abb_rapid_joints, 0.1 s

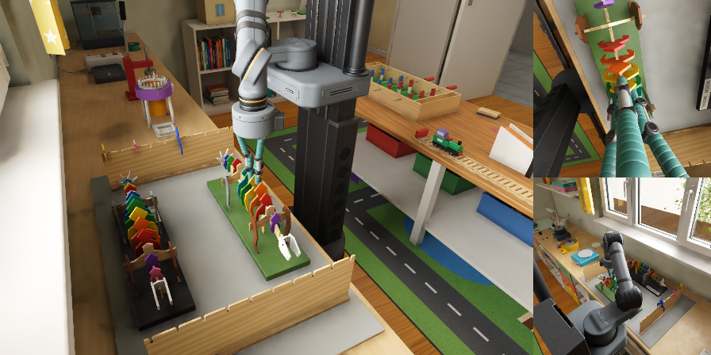R joints 10 -71 47 84 -15 58 -71, 423 349 185, -1 0 -100, 90 43 -1, 8. Torso joints 797. Base. Camera 797 1035 710, -42 -71 -56, -86 51 0
MoveAbsJ [10.4,-71.2,46.8,83.8,-14.9,58.2,-70.6], vmax, fine, tool0;
g_MoveTo 7.9;
Set_torso [797.1];
Set_base [0.0,0.0,0.0];

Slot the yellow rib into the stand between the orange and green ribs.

MoveAbsJ [10.6,-71.2,47.7,83.8,-14.6,57.2,-70.4], vmax, fine, tool0;
g_MoveTo 0.2;
Set_base [0.0,0.1,0.0];
